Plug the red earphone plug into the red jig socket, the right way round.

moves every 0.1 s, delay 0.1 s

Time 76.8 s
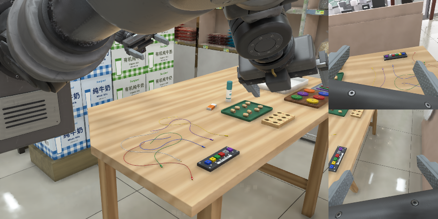C521 R558545389552559562585470457110e508490287 L492553532565516425426534443110e384534553

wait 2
R500503500500500501500
R500507501501500503500
R500512502502500505500e507515499
R500516504503500507500e510522499
R499521507504500510500e513527500
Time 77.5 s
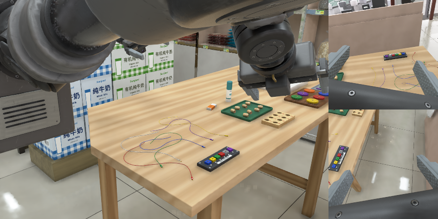C521 R558549390548561563587476457110e511495287 L492553532565516425426534443110e384534553

R498526510504500512500e516531502
R495530514504499513500e519534506
R492534518503498515500e522536509
R488538523503496517500e525540514
R483540529503494518500e527542519
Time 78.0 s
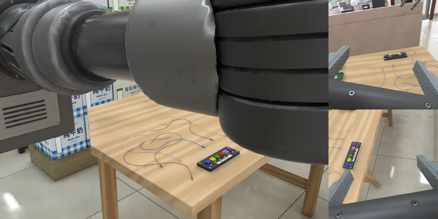C521 R555565398531566568591501458110e520512290 L492553532565516425426534443110e384534553

R477540535502492519500e529544526
R471541539500491520500e532543533
R466540543499489520500e532539540
R460537546497487519500e533535549
R454535546494485518500e533530556
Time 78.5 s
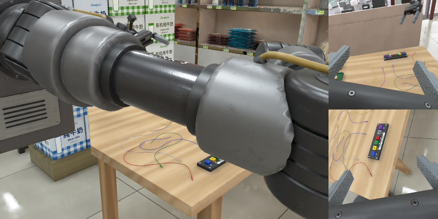C521 R543583415499570571591529472110e533529303 L492553532565516426426534443110e384534553

R450532545492483516500e532523564
R449529541490481514500e529515568
R448527535488480511500e525508573
R449524528485480508500e521501577
R454521521483481505500e516492579
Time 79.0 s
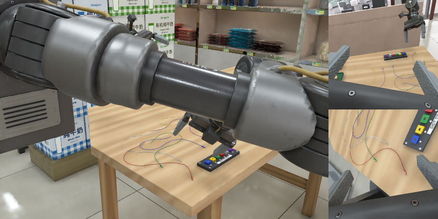C521 R518598436461576552587549493110e548540335 L492553532565516426426534443110e384534553

R461519515482481502500e510486577
R469517508480482499500e505477579
R477515502479483495500e498473574
R487512498479485492500e493470572
R496508496480487490500e489466568
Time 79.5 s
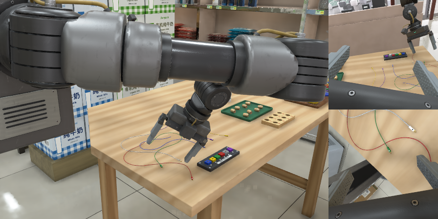C521 R501607441451587510587549504110e552532373 L492553533565516425426534443110e384534553

R504505494480489487500e483465563
R511500493482491485500e480465555
R516496494483493484500e476465551
R520492495485495484500e475466544
R522490495486496484500e474471540
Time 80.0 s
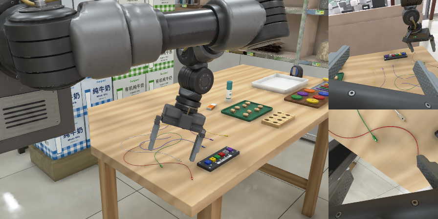C521 R505608438473593475596529506110e544515403 L492553533565516425426534443110e384534553

R522488497488497485500e476472532
R521487498491498486500e477476527
R518488498492499488500e479480522
R515488499494500490500e482485518
R511490500496500492500e486489513
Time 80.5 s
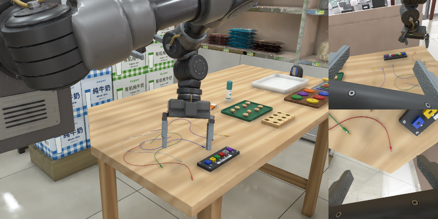C521 R516602437496591458600507506110e532502418 L492553532565516425426534443110e384534553

R508493500497500494500e491492508
R505496500
hold
hold
hold
R499507496499499500460
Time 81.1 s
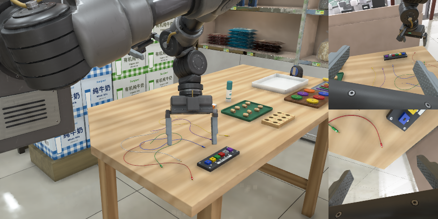C521 R519600437502589455600500505110e528499422 L492553532565516425426534443110e384534553

R499514493498500500460
R500520490497500500460
R501520490497500499460
R500521489496500500460
R500521489496500500460
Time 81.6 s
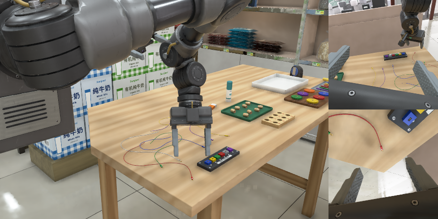C521 R519607433503587451600500506067e529504423 L492553532565516425426534443110e384534553

R501522489495500500460
R501521491495500499469
R500520492495500499500
R499519494
R500514497498500500500
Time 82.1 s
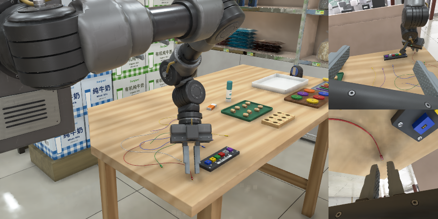C521 R519619428503582443600500506014e527516427 L492553533565516425426534443110e384534553

R501508499
R500504500
hold
hold
R500501500
R500500500
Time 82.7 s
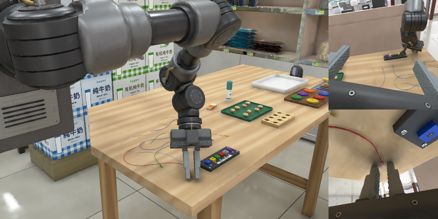C521 R519620428503582442600500505014e526518428 L492553532565516425426534443110e384534553

R499499500
R499498501501501500500
R499499501
R500502501
hold
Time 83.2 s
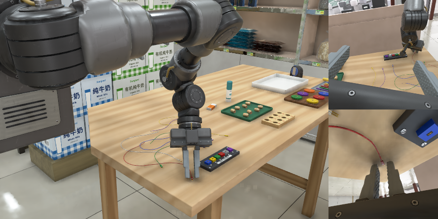C521 R519620429503582443600500505014e527517428 L492553532565516425426534443110e384534553

hold
hold
R500499500
R500498500
hold
R500499500
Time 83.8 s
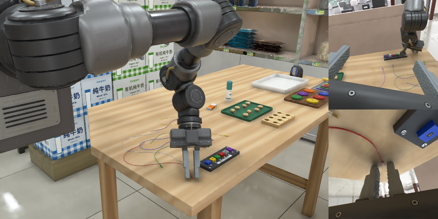C521 R519620429503582443600500505014e527517428 L492553533565516425426534443110e384534553

R500501501
R500502501
R500503500
hold
hold
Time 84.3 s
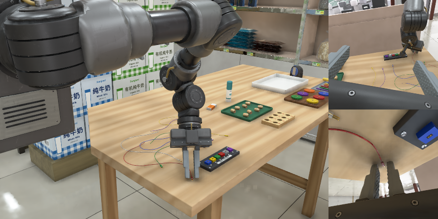C521 R519620429503582443600500504014e526518428 L492553533565516425426534443110e384534553

R500501499500500500497
hold
R500501499500500500497
hold
R500501499500500500497
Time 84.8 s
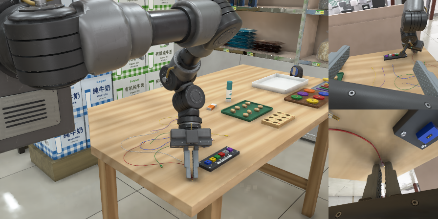C521 R519620429503582443600500504008e526518428 L492553533565516425426534443110e384534553

hold
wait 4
R501491501
R502481504500499500500
R505475510504495502500
R507476515508491504500
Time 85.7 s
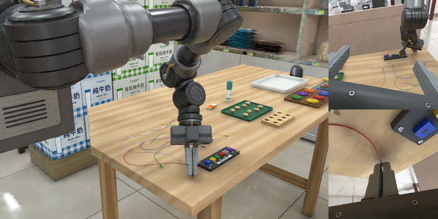C521 R519616430503582443600500506003e527513427 L492553532565516425426534443110e384534553

R510480521510488505500
R512485524511487505500
R514490527512486505500e501481494
R514493530512486505500e502487494
R515497532512486505500e507497491
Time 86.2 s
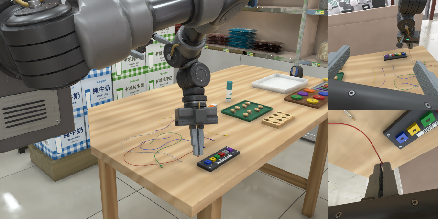C521 R524608440506591458597505525003e528504424 L492553532565516425426534443110e384534553

R514501531512487505500e510505490
R515505530512487505500e511508489
R515507528512487505500e511513490
R514510526512486505500
R513513523512486505500
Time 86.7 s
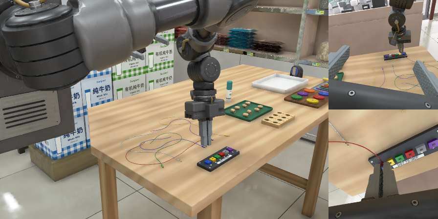C521 R532609457504598481586506550003e533507419 L492553532565516425426534443110e384534553

R511516518512486505500e514514484
R509517513512487505500e517520480
R506515507510489504500e515518481
R504511503508492503500
R501506501
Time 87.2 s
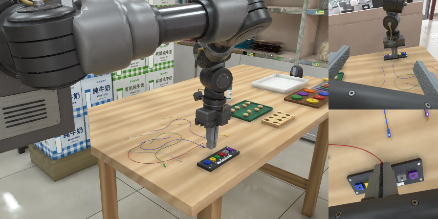C521 R537617464499600500573501569003e539514411 L492553532565516425426534443110e384534553

R500502500
hold
hold
hold
R502503498
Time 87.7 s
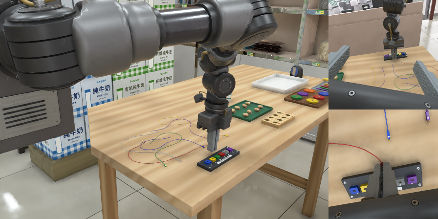C521 R537618464498600502571500570003e540515410 L492553532565516425426534443110e384534553

R504505496
R505504495
R504500496
R503498497498500498500
R504497496495500495500
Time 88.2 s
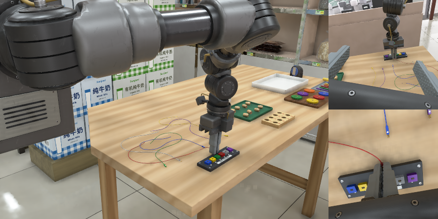C521 R538619463498600502571500570003e540515409 L492553533565516425426534443110e384534553

R505496496491500491500
R505496495487500487500
R504497496485500485500 L500500500
R502498497485500485500
R502498498485500485500
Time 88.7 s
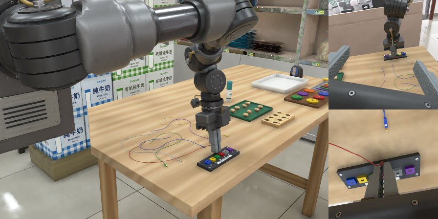C521 R540617461518597482571500570004e530514424 L492553533565516425426534443110e384534553

R501498498486500486500
R501499499491500491500
hold
hold
L501499498
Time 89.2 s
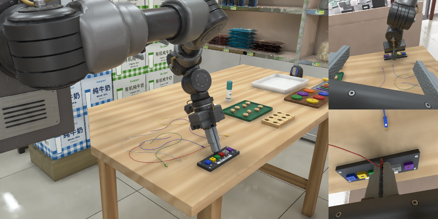C521 R540617461530591470571500570003e520517434 L492553533565516425426534443110e384534553

hold
R500500500500500500497
R500500499
hold
hold
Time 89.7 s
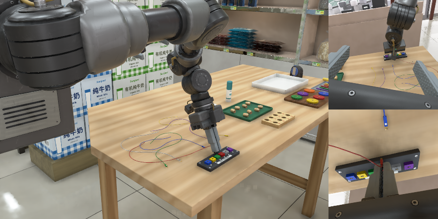C521 R540617461530591470571500570003e520517434 L492553532565516425426534443110e384534553

hold
L500500500
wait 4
R500494501
R499488501
R502486499502500502500
R505490494505500505500
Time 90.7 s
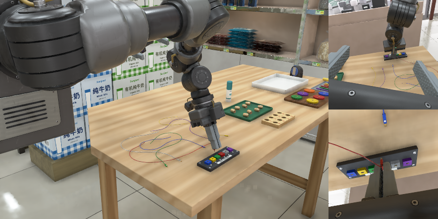C521 R540613461529591470571500570003e521514433 L492553533565516425426534443110e384534553

R510495489506500506500
R512499488506500506500
R510503490504500504500
R506503494503500502500
R502502498501500501500
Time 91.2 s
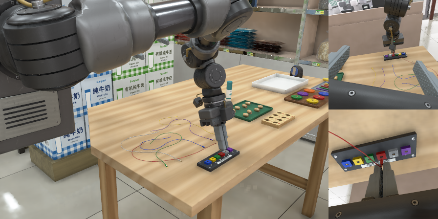C521 R545613456522595478571500570003e531511422 L492553532565516425426534443110e384534553

R501500499
hold
hold
R500500500
hold
hold
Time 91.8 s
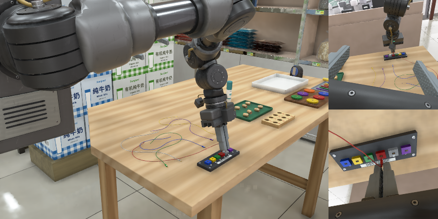C521 R545613456521595478571500570003e531511422 L492553533565516425426534443110e384534553

R500501500
R500502500
R500502500
hold
hold
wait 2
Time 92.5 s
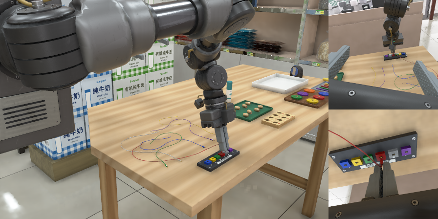C521 R545614456521595478571500570003e531511422 L492553533565516425426534443110e384534553

R500501499
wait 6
R500501500
R500502500
R500503500
R500503500
R500504500
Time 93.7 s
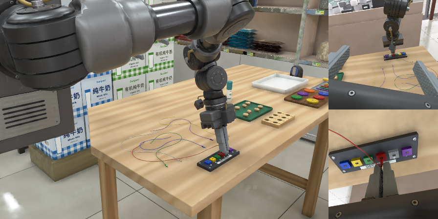C521 R545614456521595478571500570003e531512422 L492553532565516425426534443110e384534553

R500505500
hold
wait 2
R500504500
R500505500
R500506500
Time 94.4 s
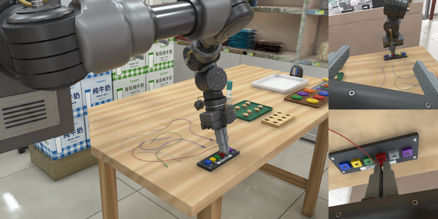C521 R545615456521595478571500570003e531512422 L492553532565516425426534443110e384534553

R500506500
hold
R500506500
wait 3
R500503500
R500500500
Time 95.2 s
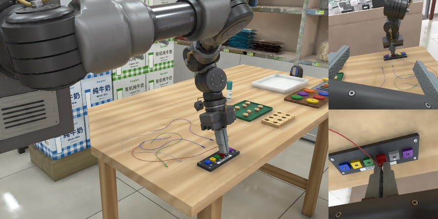C521 R545615456522595478571500570003e531513423 L492553532565516425426534443110e384534553

hold
hold
hold
R500500500500500500519
hold
hold
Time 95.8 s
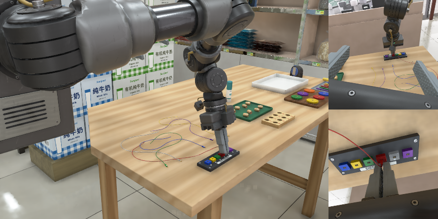C521 R545615456521595478571500570003e531513423 L492553532565516425426534443110e384534553

hold
hold
hold
R500498500500500500508
R498492501
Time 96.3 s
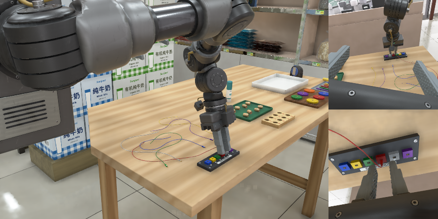C521 R545615456521595478571500570028e531512423 L492553533565516425426534443110e384534553

R497485503500500500510
R494474506
R492464508500500500510
R490456510
R490455509
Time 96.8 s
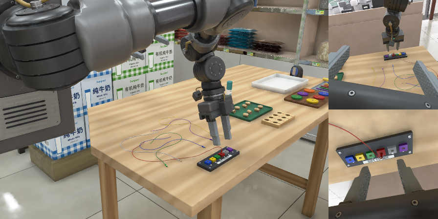C521 R543604459521595478571500570050e529503423 L492553533565516425426534443110e384534553

R491462508
R493472506
R497485504
R499495501
hold
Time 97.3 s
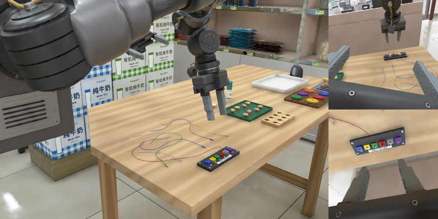C521 R539589462521595478571500570050e526495423 L492553532565516425426534443110e384534553

hold
hold
hold
hold
hold
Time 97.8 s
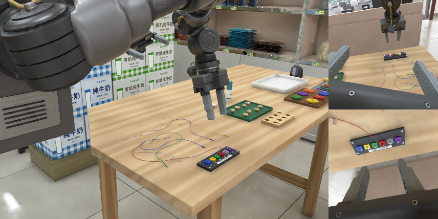C521 R539589462521595478571500570050e526495423 L492553533565516425426534443110e384534553

hold
hold
hold
hold
hold
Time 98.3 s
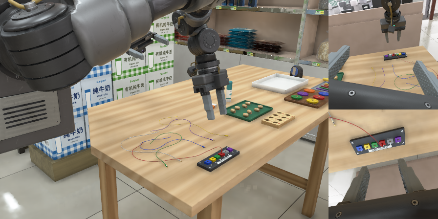C521 R539589462521595478571500570050e526495423 L492553533565516425426534443110e384534553

done
